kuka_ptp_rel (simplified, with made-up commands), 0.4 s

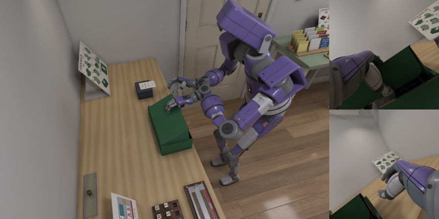R joints 2 29 -17 132 -55 -49 136, 454 -219 951, 89 31 -33, 41 -86 30, 31, tips 15 24 124, 21 70 125, 4 70 125, -13 71 121. L joints 73 16 -85 113 -19 -94 83, 501 -52 927, 54 0 -84, -84 0 -54, 67, tips 14 -5 124, 21 -87 125, 4 -87 125, -12 -86 121. Torso joints 448. Base. Camera 761 785 1820, -17 -68 -71, -96 27 -2

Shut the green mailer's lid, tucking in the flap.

R: PTP_REL {A1 -0.88, A2 3.41, A3 0.39, A4 1.99, A5 -0.10, A6 -0.20, A7 -5.63}
R: GRIP(31.6)
L: PTP_REL {A1 -0.20, A2 0.06, A3 -0.13, A4 0.06, A5 -0.24, A6 -0.02, A7 0.12}
L: GRIP(50.0)
L: SET_thumb({thumb_x 1.3, thumb_y -6.6, thumb_z -0.1})
L: SET_index({index_x 0.2, index_y 1.6, index_z -0.3})
